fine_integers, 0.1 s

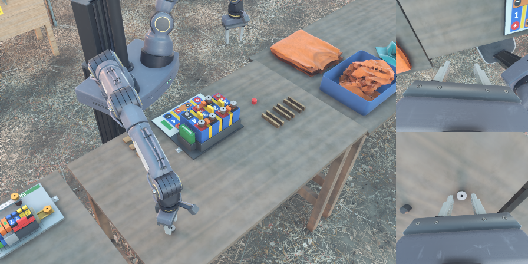R 575 -555 42, 0 0 -100, 20 -98 0, 43. L 371 329 217, 0 0 -100, -63 -77 0, 58. Base. Camera 992 -1107 1213, -34 60 -72, 87 49 0
57484,-55483,4198,31206,3223,0,4253,37125,32889,21735,-29563,10584,10,5768,0,0,0

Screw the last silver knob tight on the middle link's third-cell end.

57521,-55275,2727,31168,3613,7,4253,37146,32886,21728,-29565,10585,12,5768,-4,1,4
